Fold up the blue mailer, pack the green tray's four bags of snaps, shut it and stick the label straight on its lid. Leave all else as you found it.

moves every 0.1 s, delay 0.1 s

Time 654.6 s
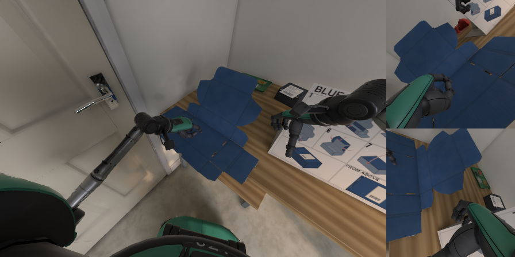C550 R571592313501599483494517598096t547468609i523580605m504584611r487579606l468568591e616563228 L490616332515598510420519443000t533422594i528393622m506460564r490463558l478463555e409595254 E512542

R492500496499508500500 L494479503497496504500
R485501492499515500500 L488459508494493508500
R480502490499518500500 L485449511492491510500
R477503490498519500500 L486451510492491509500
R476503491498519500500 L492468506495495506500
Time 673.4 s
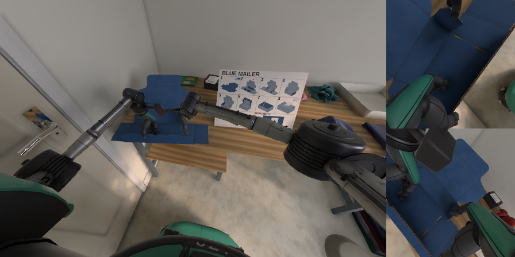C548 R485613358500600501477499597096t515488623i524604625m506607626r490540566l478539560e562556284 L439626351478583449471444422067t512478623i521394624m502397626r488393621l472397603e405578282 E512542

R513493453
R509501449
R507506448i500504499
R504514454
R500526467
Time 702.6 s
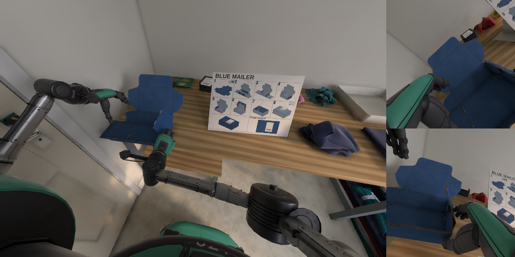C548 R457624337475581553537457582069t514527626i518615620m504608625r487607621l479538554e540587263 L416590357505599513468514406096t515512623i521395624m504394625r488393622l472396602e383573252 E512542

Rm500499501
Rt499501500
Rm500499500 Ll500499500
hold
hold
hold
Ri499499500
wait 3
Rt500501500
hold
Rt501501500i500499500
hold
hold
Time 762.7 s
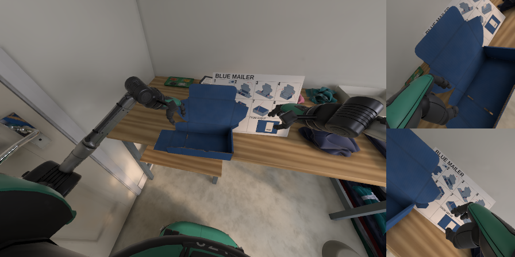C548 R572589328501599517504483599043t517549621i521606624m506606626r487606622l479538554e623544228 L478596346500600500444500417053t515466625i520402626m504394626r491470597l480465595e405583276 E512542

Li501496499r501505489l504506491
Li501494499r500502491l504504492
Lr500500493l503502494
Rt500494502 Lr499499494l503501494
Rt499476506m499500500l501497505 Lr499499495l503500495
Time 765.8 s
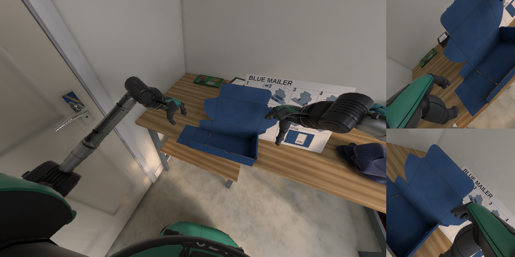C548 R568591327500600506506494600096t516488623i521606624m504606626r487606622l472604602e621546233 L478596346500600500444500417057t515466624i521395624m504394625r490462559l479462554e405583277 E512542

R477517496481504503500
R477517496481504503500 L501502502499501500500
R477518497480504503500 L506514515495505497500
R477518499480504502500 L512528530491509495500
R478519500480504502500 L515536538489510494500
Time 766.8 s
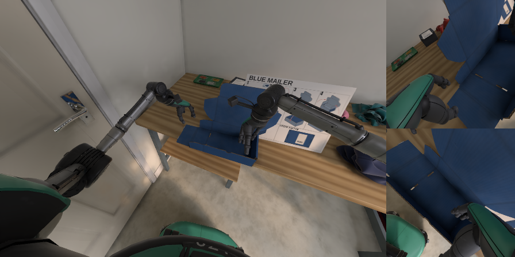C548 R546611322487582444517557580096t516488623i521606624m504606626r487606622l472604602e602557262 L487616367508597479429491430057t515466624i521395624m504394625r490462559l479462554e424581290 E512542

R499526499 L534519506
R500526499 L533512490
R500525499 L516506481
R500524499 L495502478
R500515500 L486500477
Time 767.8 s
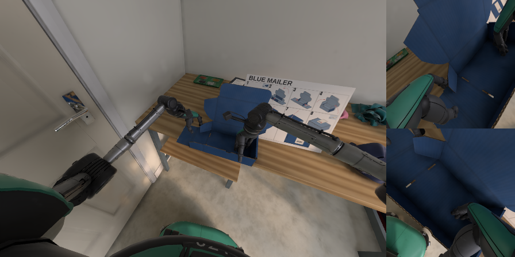C548 R545626323487582445518557580096t516488623i520603625m504601626r487606622l472604602e599562263 L497625357509598480429492430055t515466624i520397625m504394625r490462559l479462554e425587284 E512542

Ri502505498m501511498 L520499483i501502501
Rm501512498 L524500487i503491497
Ri502506498m501513498 L527501493i504485495
Rm500514498r500502500 L528501499i504486495
Ri502507498m500515497 L528501505i502488496
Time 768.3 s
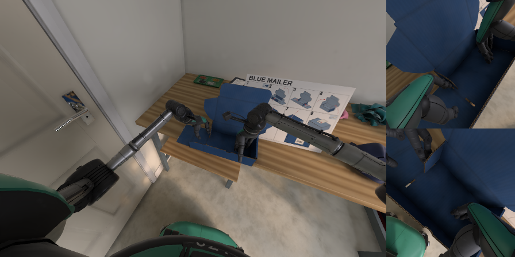C548 R546626323487583445519556580096t516488623i521603625m504601626r488606622l472604602e600562263 L507624348508598480429492430054t515466624i522400626m504394625r490462559l479462554e428590282 E512542

Rm500516497 L525500507i500489496
Ri502506498m500516497 L510497501505499502500i497490496
Rm500517497 L494493493511498505500i497499500m500498500
Ri502506498 L485491488514497506500i498507503
Rm500518496r500501499 L483489489513497506500i499513505
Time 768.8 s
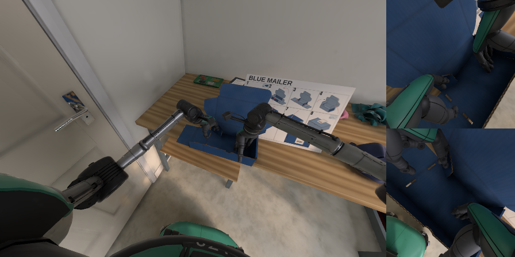C548 R545626323487583445519556580096t516488623i521605624m504602626r488607622l472604602e599562263 L514623348505599487430494429060t515466624i521387621m504394625r490462559l479462554e432590283 E512542

Ri502506498m500519496r500500499 L479483491508497504500
L475477494503498502500i500504502
Rm500520496r500499500 L471473497500498501500i501497499m500501500
L470473496499498500500i501495499
Rm500521495 L470484482499498500500
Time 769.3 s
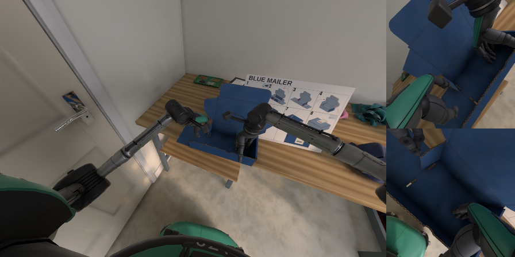C548 R545626323487583445518556580096t516488623i521606624m504603625r488607621l472604602e600562263 L502613343500600501434501425055t515466624i520400626m504393626r490462559l479462554e420590279 E512542

L469497467i500497499
Rm501522495 L469505459
L471509459
Ri502504499m501523495 L480521468
Rm501523494 L490532479
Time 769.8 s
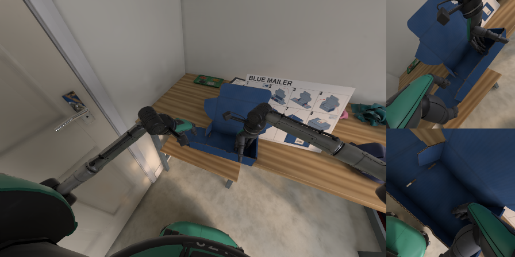C548 R546626323487583445519557580096t516488623i521607624m504604625r488607621l472604602e600562263 L487610327500600501435501424057t515466624i521394624m504394626r490462559l479462554e403588266 E512542

Rm501524494 L498532496
Ri500501499 L503524511
L507514522
Ri499500500m501525493 L508506525
Ri499500500m501526493 L505501518m500499499
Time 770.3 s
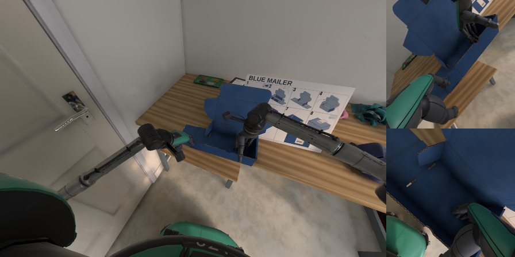C548 R545626323487582445519557580096t515488623i522606624m504603625r488607621l472604602e600562263 L485622325500600500435500424056t515466624i521395624m504394626r490462559l479462554e401589260 E512542

Rm501527493 Lm501497499
L501501502m501496499
Rm501527492 Lm501495499
Rm501527492 Lm500495499
Rm501528492
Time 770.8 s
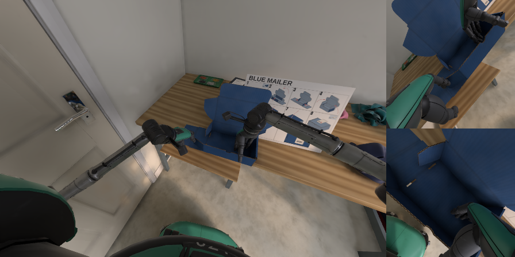C548 R546626323488582445519557580096t515488623i521605625m504604625r488607621l472604602e600562263 L487623329500600500435500424057t515466624i521395624m504393625r490462559l479462554e403590263 E512542

L501501503m500498500
L501502504m499501501
Rm502528491 Lm499504501
Rm502529491 Lm499505501
Lm500505501
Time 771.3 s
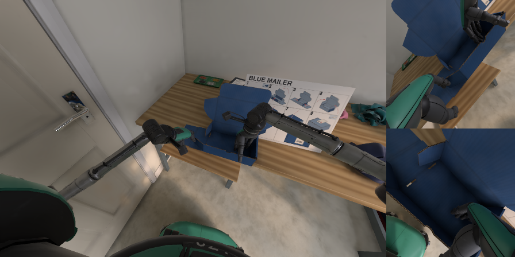C548 R545626323487582445519557580096t515488623i521605625m504604625r488607621l472604602e600562263 L487623330500600500435500424057t515466624i521395624m504393626r490462559l479462554e404590263 E512542

Lm501502500
Li500499500m501498499
L504501505i501498499
Rm502529491 L512500511m500495499
L520499516m500492499
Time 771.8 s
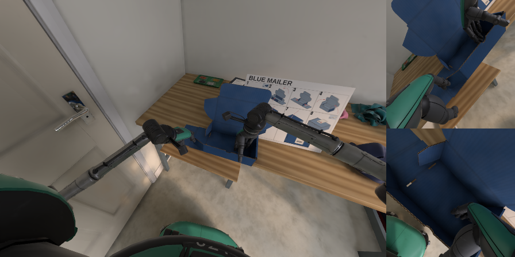C548 R546626323488582445519557580096t515488623i521605625m504604625r488607621l472604602e600562263 L487623330500600500435500424055t515466624i521395625m504397626r490462559l479462554e404590263 E512542

L525499514m500491499
Rm502529491 L527500508i500492497m500498500
Rm502530490 L528500501m500503500
L527501494i499492497m500505501
L524501488i500492497
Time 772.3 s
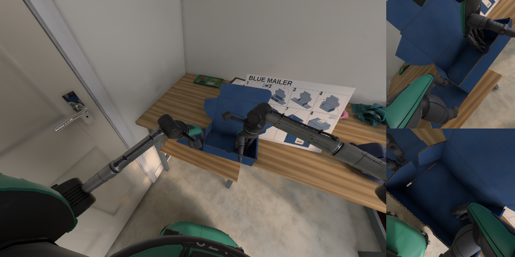C548 R545626323488582445519557580096t515488623i521605625m504604625r488607621l472604602e600562263 L497622334500600500435500424058t515466625i521397625m504389625r490462559l479462554e415593270 E512542

L520502483i501492496
L516502479i503495498m500501500
L510499485i504500500
L503491505i504503502
L494483521501501500500i502508503
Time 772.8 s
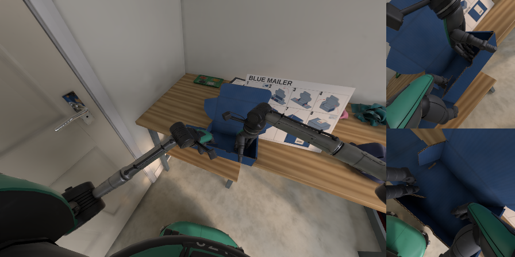C548 R545626323488582445519557580096t515488623i521605625m504605625r488607621l472604602e599562263 L508622326500600500435500424060t515466624i522389622m504394625r490462559l479462554e420596268 E512542

L483480521503501498500i499510503
L472480513505500495500i497507502
L465482504506500493500i498500500
L467485499506500494500i499496499
L482492499504500497500i500496499
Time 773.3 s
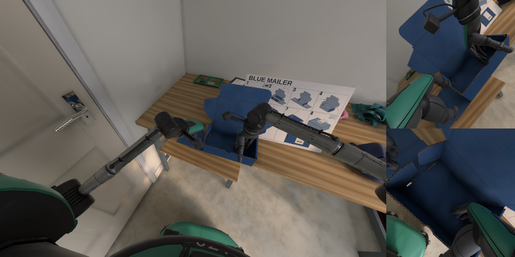C548 R545626323487582445519557580096t515488623i521605625m504604625r488607621l472604602e599562263 L500613332505600506435507424054t515466624i522399626m504394625r490462559l479462554e411592268 E512542

Li500498499
L501501503
hold
Rm501529491
hold
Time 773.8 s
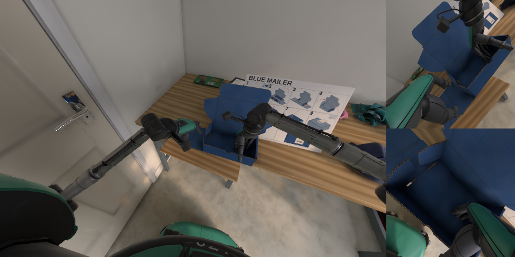C548 R545626323487582445519557580096t515488623i521605625m504605624r488607621l472604602e599562263 L493610331509599511435514425055t515466625i521399626m504394625r490462559l479462554e406591264 E512542

hold
hold
hold
hold
Rm502528492
hold
hold
hold
hold
hold
hold
Rm502528492
hold
hold
Rm501527492
hold
hold
hold
hold
Rm502527493
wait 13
Rm501528492
hold
hold
hold
hold
hold
hold
hold
Rm502528492
hold
hold
hold
hold
hold
hold
hold
hold
L496515497506497496500
L491529492512494492500
L488537488515493490500
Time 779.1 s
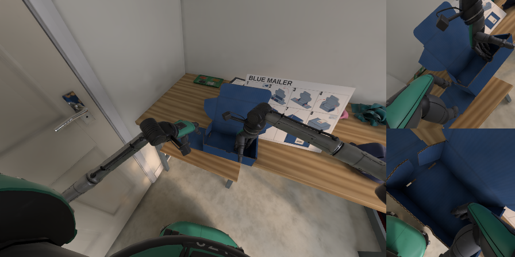C548 R545626323487582445519557580096t515488623i521605625m504604625r488607621l472604602e599562263 L493612331511598514437517424055t515466624i521398626m504394625r490462559l479462554e404591261 E512542

Rm501529491 L488535489516493490500i500496499
L490536490516493491500
L490536491515493491500
L490537491515493490500
L490537492515492490500
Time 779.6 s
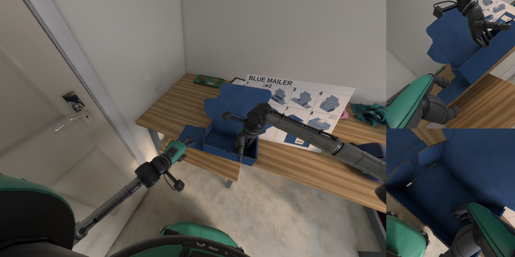C548 R545626323487582445519557580096t515488623i521605625m504604625r488607621l472604602e600562263 L487630326525586544454551427057t515466624i521395624m504394625r490462559l479462554e404594230 E512542

L492537492515492491500
Rm502529491 L493538493514493492500
L496540497509495494500
L500539503504498497500
L504527513
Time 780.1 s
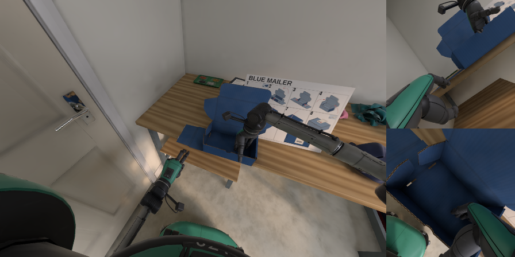C548 R545626323487582445519557580096t515488623i521605625m504605625r488607621l472604602e599562263 L483649323530570565471572437057t515466624i521394624m504394625r490462559l479462554e432598207 E512542

L507514520
L509504524
L509499523
L507490516499500499500
L504481507497500498500
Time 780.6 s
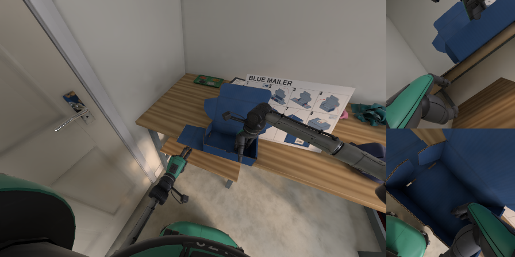C548 R545626323487582445519557580096t515488623i521605625m504604625r488607621l472604602e599562263 L487653333531569565471572437057t515466624i521394624m504394625r490462559l479462554e437603216 E512542

L505475500494500494500
L508473497491500489500m500498499
L511475496489499486500m500496499
Rm501527492 L513476496487499485500m500494498
L514477496486499486500i500498499m501493498
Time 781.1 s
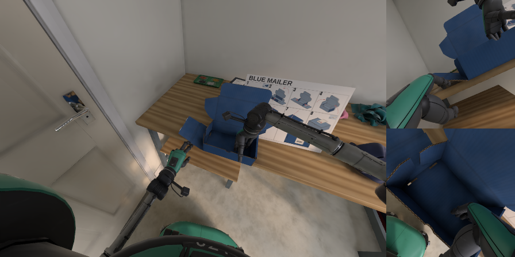C548 R545626323488583445519556580096t515488623i521605625m504606624r488607621l472604602e600562263 L491641331542572555483566427056t515466624i521396625m504393625r490462559l479462554e430602216 E512542

L515478496487500486500i501494498m501498500
L515479497486500487500m500502501
L515481500485502490500i502496499m500504501
Rm501526493 L512483506485505496500i503498500
Rm501525493 L507487511485508502500i504499500
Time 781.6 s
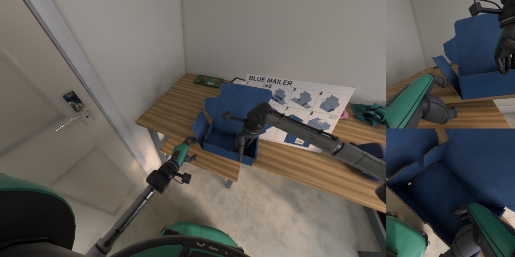C548 R545626323487583445519556581096t515488623i521605625m504607624r488607621l472604602e600562263 L499630328558573536495547412057t515466624i520394624m504392625r490462559l479462554e422601221 E512542

L503493509490506504500m500501500
Rm501524493 L501499505
Li501498499e495498505
Li499499500
Li497499500
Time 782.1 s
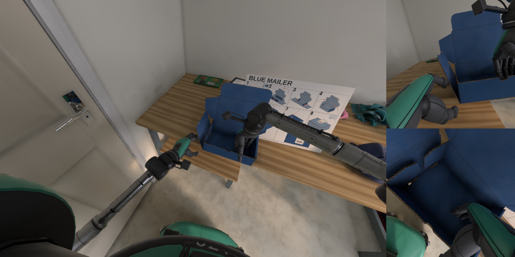C548 R545626323488583445519556581096t515488623i521605625m504606625r488607621l472604602e600562263 L500628330557578524488537408057t515466624i523394624m504393625r490462559l479462554e413600234 E512542

Rm501524494 Li497498499
Rm501524494 Li498499500
Li500499500
Rm501523494 Li503500500
Li505502501
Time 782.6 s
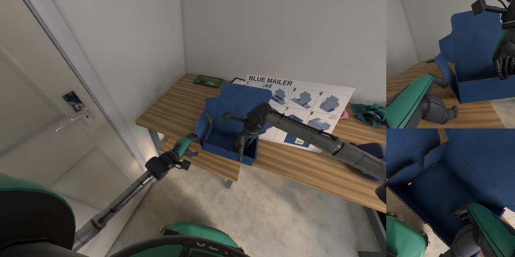C548 R545626323488583445519556581096t515488623i521605625m504606625r488607621l472604602e600562263 L500628330557578524488537408058t515466624i519393624m504393625r490462559l479462554e412599234 E512542

Li507503501
Li506501501
Li504500500
Li500497499
Li496497499
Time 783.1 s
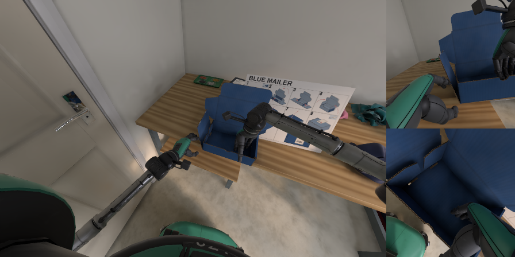C548 R545626323488583445519556581096t515488623i521605625m504606625r488607621l472604602e600562263 L500628330557579524488537408057t515466624i525395625m504393625r490462559l479462554e412599234 E512542

Li492497499
Li492499499
Li495501500
Li500501501
Li506502501
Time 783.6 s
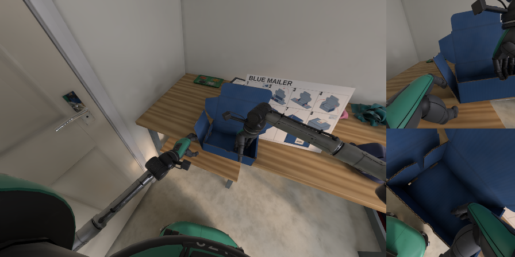C548 R545626323488583445519556581096t515488623i521605625m504606625r488607621l472604602e600562263 L500628330557578524488537408057t515466624i516393623m504393625r490462559l479462554e412599234 E512542

Li511503502
Rm502523494 Li510506502
Li509509503
Li503509503
Li497508502
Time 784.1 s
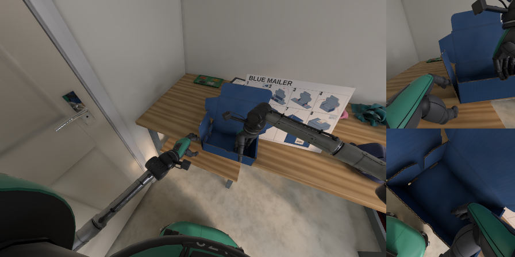C548 R545626323488583445519556581096t515488623i521605625m504606625r488607621l472604602e600562263 L500628330557578524488537408054t515466624i528399626m504394625r490462559l479462554e412599234 E512542

Li490502500
Rm501523494 Li490495498
Li490491496
Lt500504500i494499499r500503505
Lt500520500i499505502r500500510
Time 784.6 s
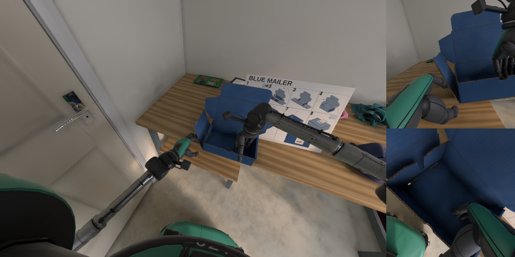C548 R545626323488583445519556581096t515488623i521605625m504606625r488607621l472604602e600562263 L500628330557578524488537408055t515466624i515398625m504393625r490463559l479462554e412599234 E512542

Lt500520500i504508503r500499510
Li508509503r499498511
Li509509502r498497511
Li509504501r498496511
Li506498500r499495511
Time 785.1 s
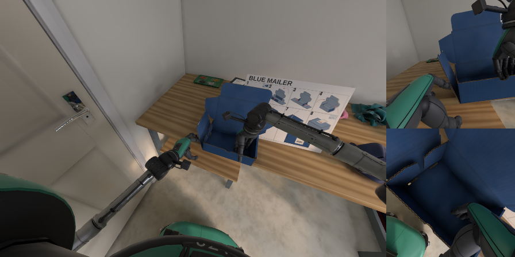C548 R545626323488583445519556581096t515488623i521605625m504606625r488607621l472604602e600562263 L500628330557578524488537408071t515486625i522408628m504393625r489462577l479462554e412599234 E512542

Li500495499r500494511
Li493493498r500493511
Li490492497r500491510
Li490494497r500490510
Rm501522495 Li493499499r500489509
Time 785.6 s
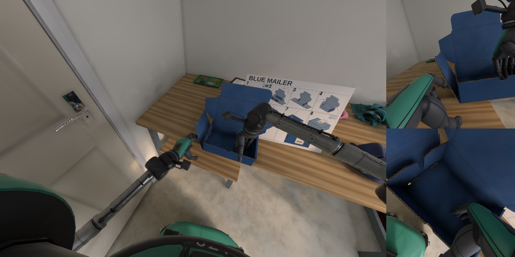C548 R545626323488583445519556581096t515488623i521605625m504606625r488607621l472604602e600562263 L500628330557579524488537408074t515486625i518402626m504393625r489452593l479462554e412599234 E512542

Li498507502r500488508
Li503508503r500487507
Rm501522494 Li508510503r500486507
Rm501523494 Li509506502r500488505
Li509498500r500491505
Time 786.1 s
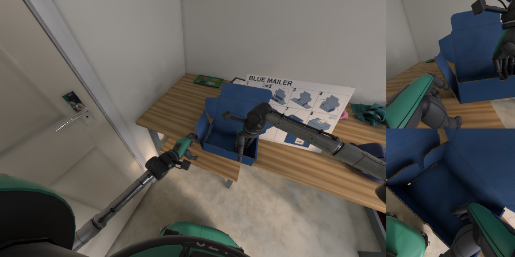C548 R545626323488583445519556581096t515488623i521605625m504605625r488607621l472604602e600562263 L500628330557578524488537408070t515486625i518409628m504393625r488430608l479462554e412599234 E512542

Li509490498r500494504
Li505484496r500495504
Li498484495r500495504
Li490484494r500495503
Li489491496r500495503
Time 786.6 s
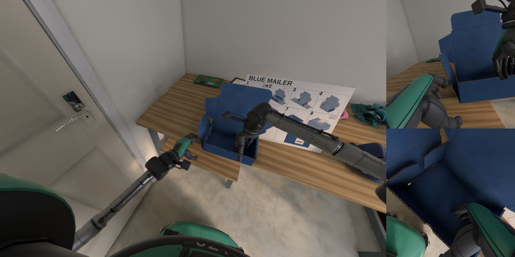C548 R546626323488583445519556581096t515488623i521605625m504606625r488607621l472604602e600562263 L500628330557579524488537408077t515486625i523395624m504393625r488420615l479462554e412599234 E512542

Li490500499r500494503
Li494512504r500495503
Li499510504r500494502
Rm501524493 Li505510504m501499500r500494502
Li509510504r500494502
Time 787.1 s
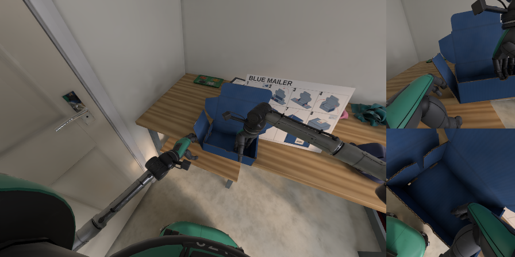C548 R545626323488583445519556581096t515488623i521605625m504606625r488607621l472604602e600562263 L500628330557578524488537408076t515486625i513396624m503395625r488412619l479462554e412599234 E512542

Li509512503r500495502
Li509511503r500494501
Li505507501r499494501
Li500505501r499494501
Li493500500r500494500
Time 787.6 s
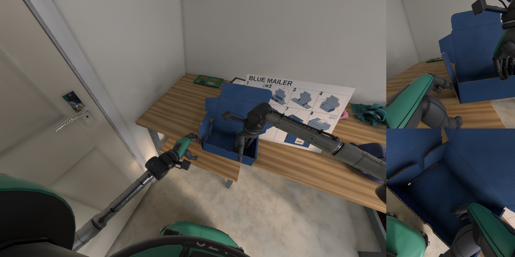C548 R545626323488583445519556581096t515488623i521605625m504606625r488607621l472604602e600562263 L500628330557578524488537408070t515487625i525409628m504394625r488400621l479462554e412599234 E512542

Li491498499r500494500
Rm501524493 Li491492497
L503496505499502499500i492486495
L507489511497504498500i496485495
L510481513497503497500i503485495
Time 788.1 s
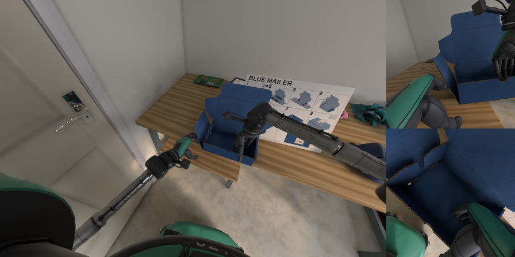C548 R545626323488583445519556581096t515488623i521605625m504606625r488607621l472604602e600562263 L501627331558578522487536408074t515486625i512402626m503392625r488393622l479462554e412599235 E512542

L511476508498501497500i511485495
L514476501499500498500i511487496
L516478498499499499500i512494498
L518485497500498501500i509504502
L520495497501498505500i503511504
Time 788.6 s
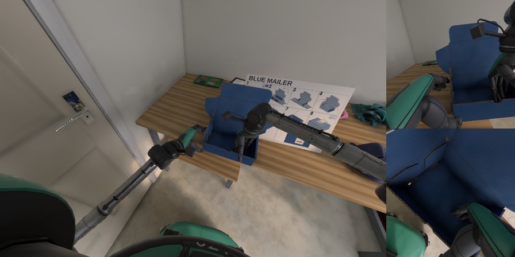C548 R545626323488583445519556581096t515488623i521605625m504606625r488607621l472604602e600562263 L507615332561577519487534407081t515487624i525389622m504393625r488393622l479462554e414600242 E512542

L520503497503499510500i496508503
L518509498504499514500i489509502
L515512499504499516500i490510502
L512515500504500516500i491510502
L508515502503500512500
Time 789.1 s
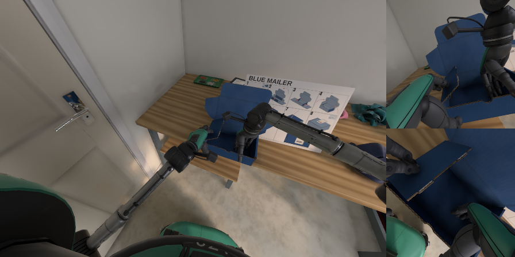C548 R545626323488583445519556581096t515488623i521605625m504606625r488607621l472604602e600562263 L515617331545585526483537409076t515487624i516397625m504393625r488393622l479462554e426605241 E512542

L504512503i498509502
L501509504499500501500i503512503
Rm501523494 L501508504498500499500i507510503
L501507503498500499500i509509502
Li509503501
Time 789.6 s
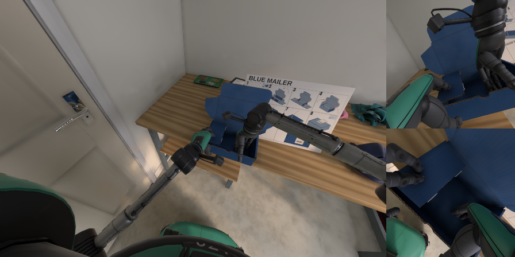C548 R545626323488583445519556581096t515488623i521605625m504606625r488607621l472604602e600562263 L517620332540587528481538409072t515487625i519406628m504393625r488393622l479462554e430605242 E512542

Li507495499
Li502485496
Li494484495
Li490484494r500501500
Li489488494m501502501r500502500
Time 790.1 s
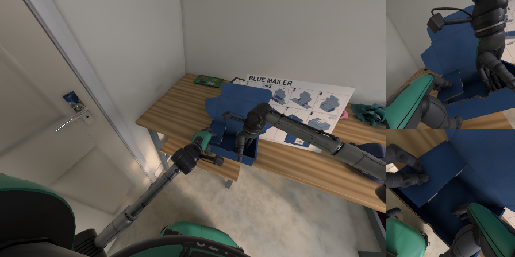C548 R545626323488583445519556581096t515488623i521605625m504606625r488607621l472604602e600562263 L517620332540587528481538409077t515486625i522397625m504392625r487393621l479462554e430605242 E512542

Li496499499m501504502
Rm501522494 Li501505502m501505503r500502501
Li503505502m501507503r500501501
Lm501507502r500500501
Lm501507500r500499500
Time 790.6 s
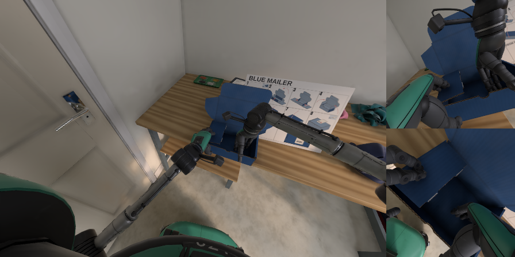C548 R546626323488583445519556581096t515488623i521605625m504606625r488607621l472604602e600562263 L517620332540587529481538410076t515487624i518398625m504393626r488394622l479462554e430605242 E512542

Li501501500m501507499
Lm500505499
Rm501522495 Li500502501m500505499r500499499
Li500503501m499505499
Lm499505500
Li500505501m498504502
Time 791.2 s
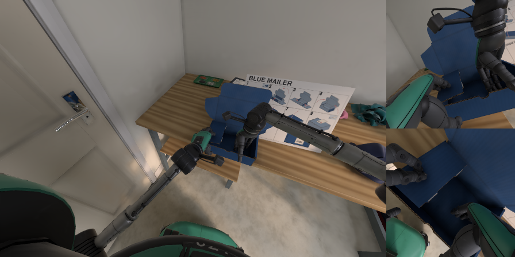C548 R545626323488583445519556581096t515488623i521605625m504606625r488607621l472604602e600562263 L517620332540587528481538410074t515487624i519400626m504395624r487393621l479462554e430605242 E512542

Li500509502m498503504
Lm498504504r500501500
Rm501522494 Li500509502m499502503
Li500508502m500500502
Li500504501m501498499
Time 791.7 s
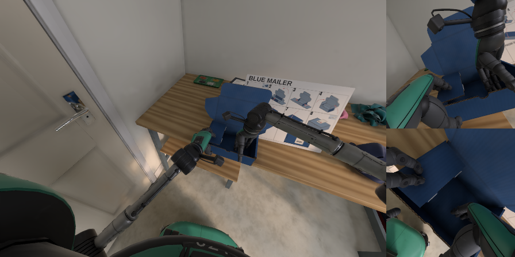C548 R545626323488583445519556581096t515488623i521605625m504606625r488607621l472604602e600562263 L517620332540587529481539410070t515486625i519408628m503396627r488394621l479462554e430605242 E512542

Li501496499m501496497
Li501486497m501493495
Li500484496m501498497
Li499485495m500502500r500500501
Li498486495
